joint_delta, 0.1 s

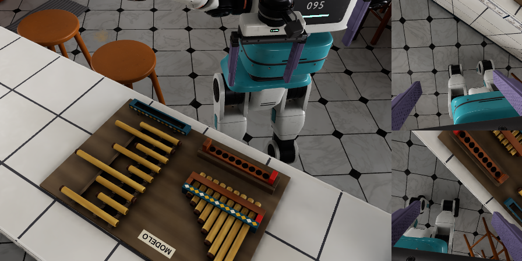R joints 133 51 -99 120 -54 97 -107, 326 -194 1133, -1 2 -100, -7 -100 -2, 128. L joints 138 32 -91 110 -43 98 -98, 289 98 1200, 0 0 -100, 0 -100 0, 128. Torso joints 372. Base. Camera 894 -470 1668, -62 14 -77, 17 98 4

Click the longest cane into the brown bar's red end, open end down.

R488577477493482501555460 L500499500499500500500500 B500500500
